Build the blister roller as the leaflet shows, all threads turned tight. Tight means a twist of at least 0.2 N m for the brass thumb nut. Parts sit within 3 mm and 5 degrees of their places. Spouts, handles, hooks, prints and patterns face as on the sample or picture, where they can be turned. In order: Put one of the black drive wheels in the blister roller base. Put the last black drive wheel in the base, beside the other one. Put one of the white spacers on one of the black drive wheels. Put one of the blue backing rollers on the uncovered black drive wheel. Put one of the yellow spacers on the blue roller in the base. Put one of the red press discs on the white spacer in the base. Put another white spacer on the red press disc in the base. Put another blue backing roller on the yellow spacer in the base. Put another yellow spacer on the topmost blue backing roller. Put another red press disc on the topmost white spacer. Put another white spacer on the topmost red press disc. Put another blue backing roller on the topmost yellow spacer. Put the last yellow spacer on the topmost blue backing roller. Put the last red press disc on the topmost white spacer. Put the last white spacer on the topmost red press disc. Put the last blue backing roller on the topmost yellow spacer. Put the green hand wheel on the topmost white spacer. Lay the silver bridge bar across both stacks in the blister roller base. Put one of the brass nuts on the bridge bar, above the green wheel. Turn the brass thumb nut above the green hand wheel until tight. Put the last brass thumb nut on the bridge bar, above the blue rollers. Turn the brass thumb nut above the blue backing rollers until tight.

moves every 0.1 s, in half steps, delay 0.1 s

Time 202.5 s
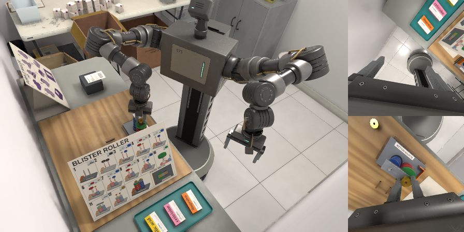C548 R478740448500600500600500492029e431649481 L582698378500600500413500550110e628616420

hold
R500500500500476500500e503494501
R500500500500434500500
R500500500500400500500e507482503
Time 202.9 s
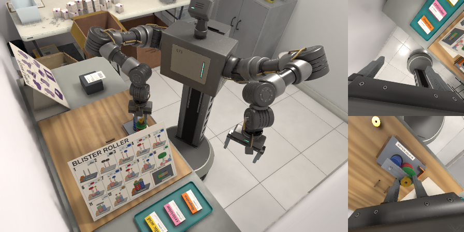C548 R478740448500600500600500503035e431648481 L582698378500600500413500550110e628616420

R498500501500388500500
R500500500500388500500
R501500502500388500500
R500500500500384500500e508484502
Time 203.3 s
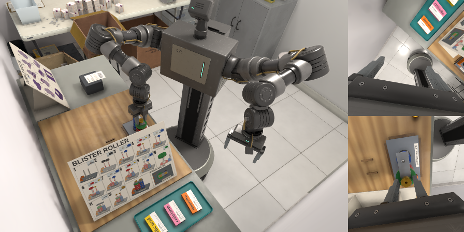C548 R478740448500600500571500571035e432646481 L582698378500600500413500550110e628616420

R500498500500386500500
R498498501500386500500
R501500502500386500500
R498500501500386500500e508484502
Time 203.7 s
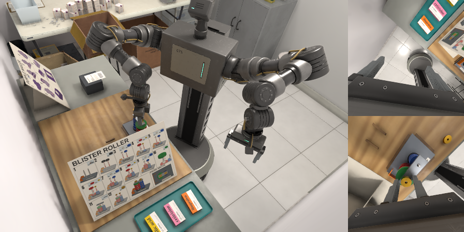C548 R478740448500600500510500600035e434643482 L582698378500600500414500550110e628617420

R500500500500386500500
R500498500499386498500
R501500502499386498500e508486502
R498500501500386500500
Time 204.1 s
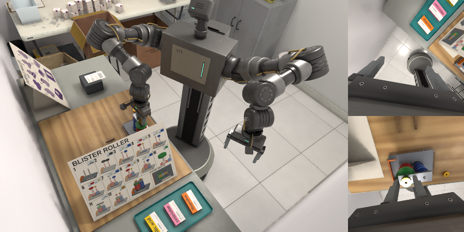C548 R478740448500600500429500571035e435641482 L582698378500600500413500550110e628616420

R500500500498386501500
R500500500500386500500
R500500500500384500500e511484502
R500500500500384500500
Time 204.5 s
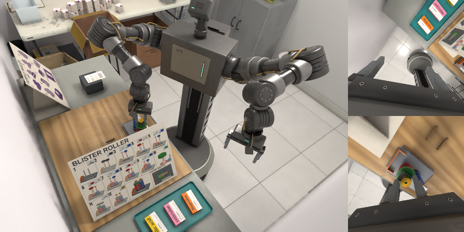C548 R478740448500600500400500500035e437638482 L582698378500600500414500550110e628616420

R500498500500386500500
R500498500500386500500
R500500500499386498500e511484502
R500500500499388498500
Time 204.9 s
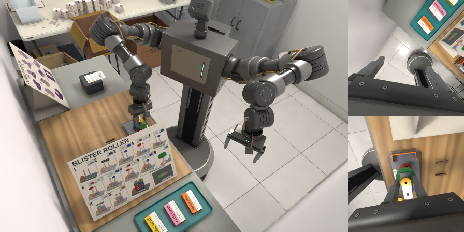C548 R478740448500600500430500429035e439635482 L582698378500600500413500550110e628616420

R498500501500386500500
R500500500500386500500
R500500500500386500500e514486500
R500500500500386500500
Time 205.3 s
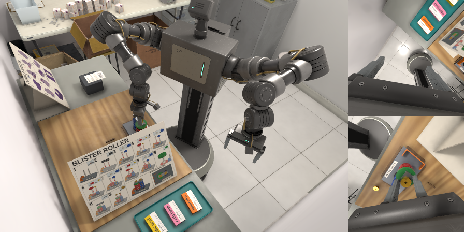C548 R478740448500600500490500400035e441632482 L582698378500600500414500550110e628616420

R501500502500386500500
R500498500500408500500
R500498500500452500500
hold
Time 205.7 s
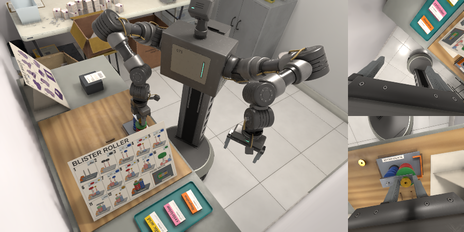C548 R478740448500600500564500423035e443630483 L582698378500600500413500550110e628616420

hold
R500500500500500500464
hold
hold
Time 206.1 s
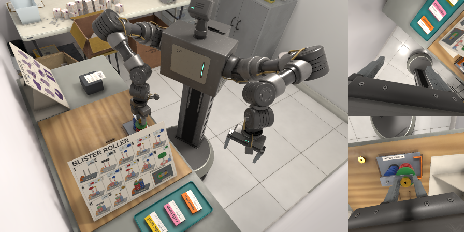C548 R478740448500600500565500424029e444630483 L582698378500600500413500550110e628616420

R500500500
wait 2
R500500500500524500500
R500500500500566500500e496504501
R500500500500600500500
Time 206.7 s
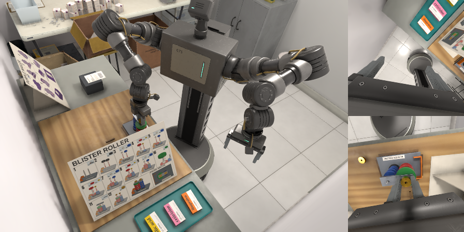C548 R478740448500600500562500421025e443630483 L582698378500600500414500550110e628616420

R500500500500612500500
R500500500500614500500
R500500500500614500500e490512500
R500500500500616500500
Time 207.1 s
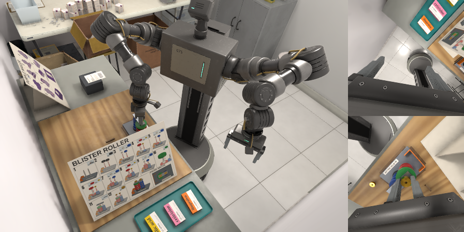C548 R478740448500600500505500400025e441632482 L582698378500600500413500550110e628616420

R500500500500614500500
R500500500500614500500e489512498
R500500500500614500500
R500500500500614500500
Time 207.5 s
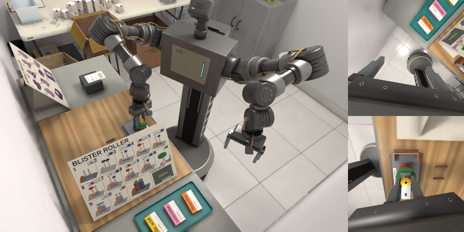C548 R478740448500600500433500426025e439635482 L582698378500600500413500550110e628616420

R500500500500614500500e493510500
R500500500500616500500
R500500500500614500500
R500500500500612500500
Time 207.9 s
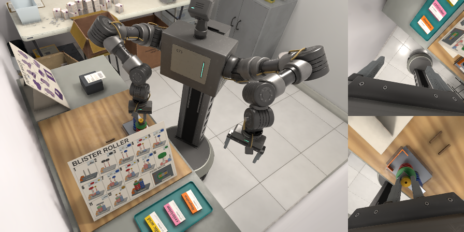C548 R478740448500600500400500506025e437637482 L582698378500600500414500550110e628616420

R500500500500614500500
R500500500500614500500e494510499
R500502500500614500500
R500502500500614500500
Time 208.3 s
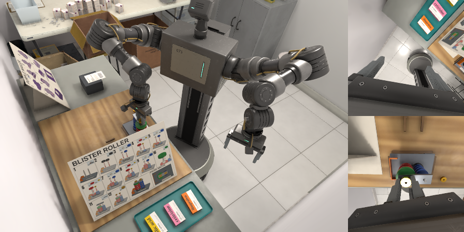C548 R478740448500600500433500574025e435640482 L582698378500600500413500550110e628616420

R500502500500614500500
R500502500500614500500e496510498
R500502500500614500500
R500502500500614500500
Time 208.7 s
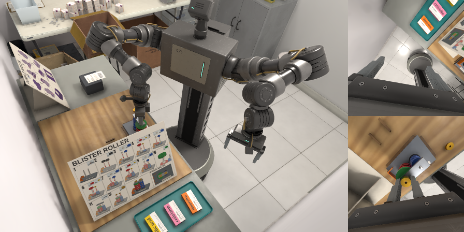C548 R478740448500600500505500600025e434643481 L582698378500600500414500550110e628616420

R500502500500614500500
R500502500500614500500e490514500
R500502500500616500500
R500502500500616500500e493510500
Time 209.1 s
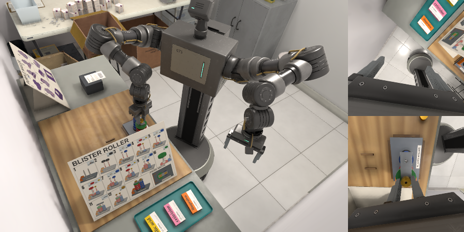C548 R478740448500600500574500567025e432646481 L582698378500600500414500550110e628616420

R500502500500614500500
R500502500500590500500
R500502500500548500500
hold
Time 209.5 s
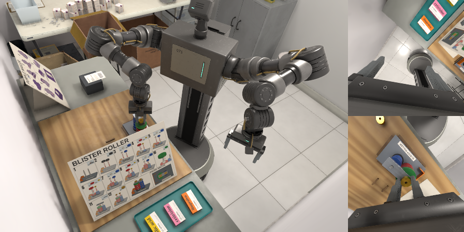C548 R478740448500600500600500506025e431648481 L582698378500600500413500550110e628616420

hold
hold
R500502500500500500510
hold
hold
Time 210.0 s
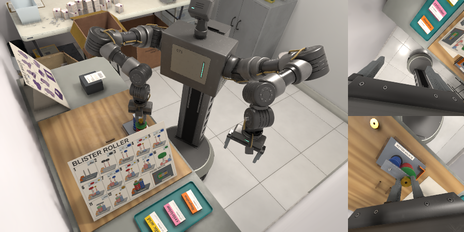C548 R478740448500600500600500492025e431649481 L582698378500600500413500550110e628616420

hold
R500500500499476498500
R500498500499434498500e502488503
R500498500500400500500
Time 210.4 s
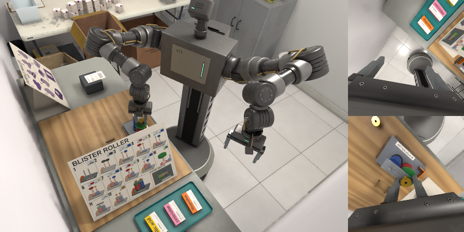C548 R478740448500600500600500503035e431649481 L582698378500600500414500550110e628616420

R500498500500388500500
R501500502500386500500
R498500501500386500500e508484502
R498500501498386501500
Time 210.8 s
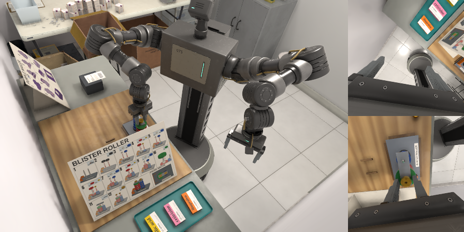C548 R478740448501600500577499564035e432646481 L582698378500600500413500550110e628616420

R500500500498386501500
R501500502500386500500e508486502
R500500500500386500500
R500498500500386500500
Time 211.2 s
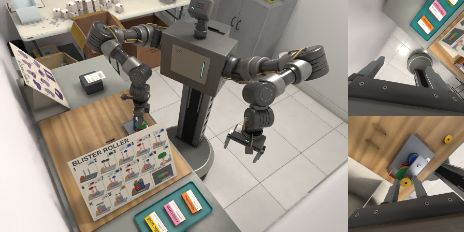C548 R478740448500600500500500600035e434643481 L582698378500600500414500550110e628616420

R500500500500386500500e506486501
R500500500500386500500
R500500500500386500500
R500500500500386500500e513482501
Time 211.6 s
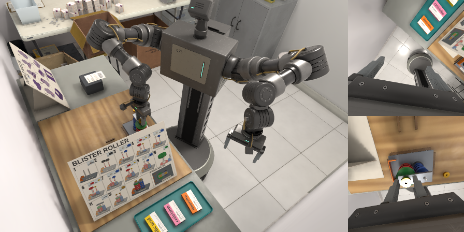C548 R478740448500600500436500577035e435641482 L582698378500600500413500550110e628616420

R500500500500386500500
R500498500500386500500
R501500502500386500500
R498500501499386498500
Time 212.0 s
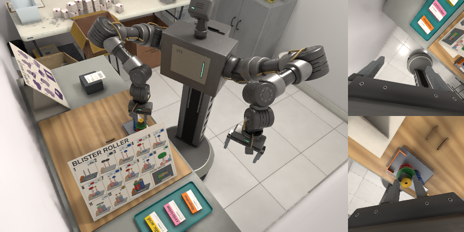C548 R478740448500600500400500499035e437638482 L582698378500600500413500550110e628616420

R500500500499388498500e509484503
R500498500500386500500
R501500502500386500500
R500500500500386500500
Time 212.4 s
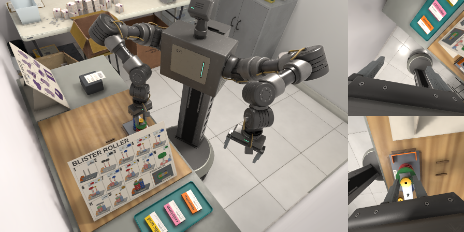C548 R478740448500600500430500429035e439635482 L582698378500600500414500550110e628616420

R500500500500386500500e511486502
R498500501500410500500
R498500501500452500500
R500498500
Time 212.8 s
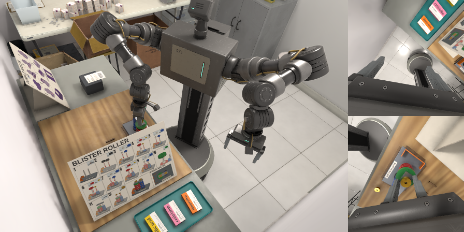C548 R478740448500600500490500400035e441633482 L582698378500600500414500550110e628617420

hold
R500500500500500500465
hold
hold
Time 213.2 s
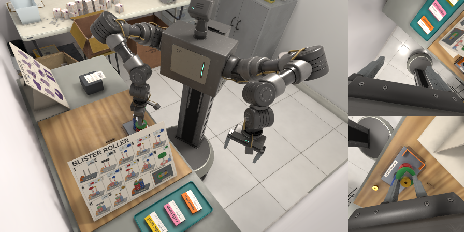C548 R478740448500600500493500400035e441632482 L582698378500600500413500550110e628617420

hold
hold
hold
R500500500500526500500
R500500500500570500500
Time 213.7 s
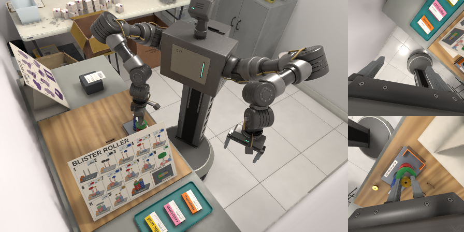C548 R478740448500600500493500400025e441633482 L582698378500600500414500550110e628617420

R500500500500604500500e490510500
R500500500500616500500
R500500500500618500500
R500500500500620500500e487514499
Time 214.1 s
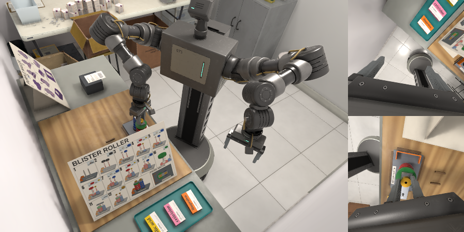C548 R478740448500600500438500421025e440634482 L582698378500600500414500550110e628616420

R500500500500618500500
R500500500500620500500
R500500500500620500500e490514500
R500500500500620500500
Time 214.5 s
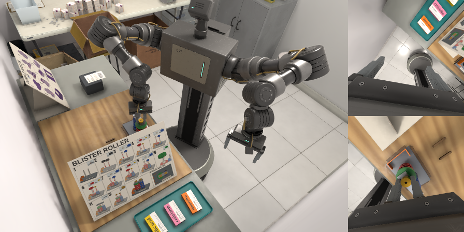C548 R478740448500600500400500492025e437638482 L582698378500600500413500550110e628616420

R500500500500620500500
R499500498500618500500e494512499
R499500498500618500500
R499500498500618500500
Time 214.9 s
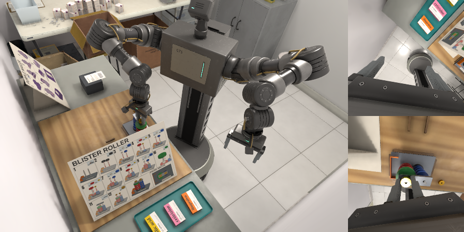C548 R478740448500600500420500560025e435640482 L582698378500600500413500550110e628616420

R500500500500620500500
R500500500500620500500e496510498
R500500500500620500500
R500500500500618500500
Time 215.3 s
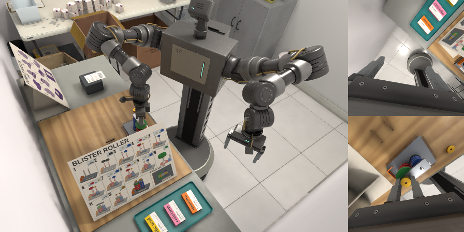C548 R478740448500600500499500600025e434643482 L582698378500600500413500550110e628616420

R500500500500596500500
R498500501500554500500
hold
R500500500
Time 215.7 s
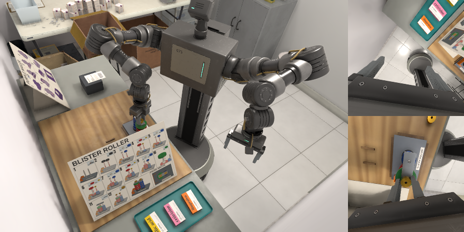C548 R478740448500600500558500582026e432646481 L582698378500600500413500550110e628616420

hold
R500500500500506500500
R500500500500536500500e502498499
R500500500500562500500
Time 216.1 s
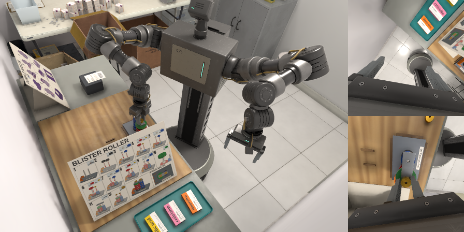C548 R478740448500600500561500579026e432646481 L582698378500600500413500550110e628616420

R500500500500552500500
hold
hold
hold
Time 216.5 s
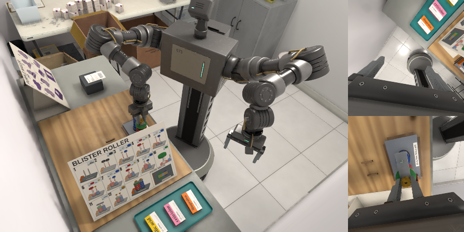C548 R478740448500600500580500560024e432646481 L582698378500600500413500550110e628616420

R500500500500502500510
R500500500500502500509
hold
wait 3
R498494501
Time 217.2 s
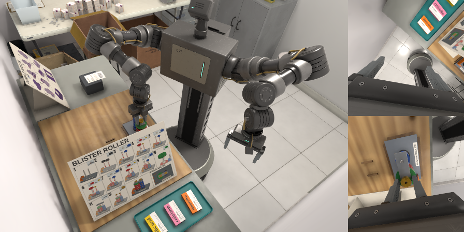C548 R478740448500600500581500559033e432646481 L582698378500600500413500550110e628616420

R498482501
R500478500500476500507
R500486500500432500500
R501494502500394500500e509482503
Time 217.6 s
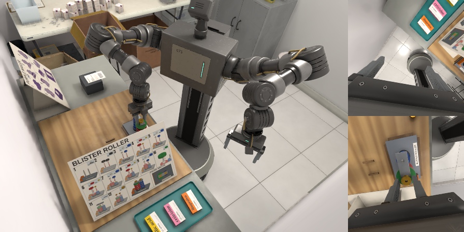C548 R478738448500600500578500563033e432644482 L582698378500600500414500550110e628616420

R500500500500380500500
R500500500500378500500
R500500500500378500500e508484502
R500500500500380500500
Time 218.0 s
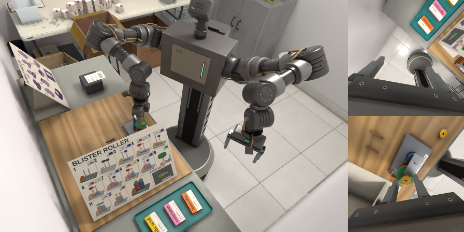C548 R478737448500600500523500597040e433642483 L582698378500600500414500550110e628616420

R500498500500380500500
R500498500500380500500e508484502
R500500500500378500500
R501500502500378500500
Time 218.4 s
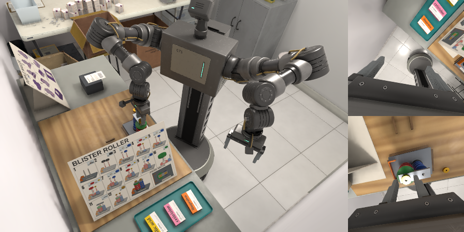C548 R478737448500600500444500583040e435639483 L582698378500600500413500550110e628616420

R501500502500378500500e509486503
R500498500499378498500
R498500501499380498500
R500500500500380500500e508484502
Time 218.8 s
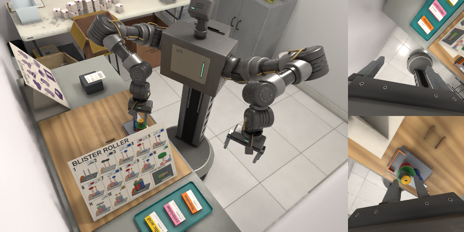C548 R478737448500600500400500502040e437636483 L582698378500600500414500550110e628617420

R498500501498380501500
R500500500500378500500e516480501
R500500500500378500500
R499494503499402498500
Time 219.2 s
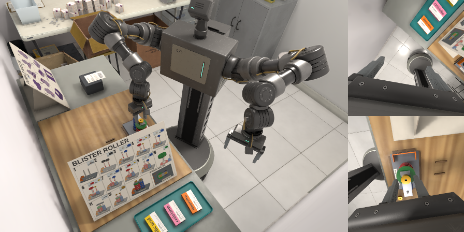C548 R478737448500600500431500428040e439633483 L582698378500600500413500550110e628616420

R497484509497444495500
R491478530497472488500
R486478558495480482500
R479488580494476477500
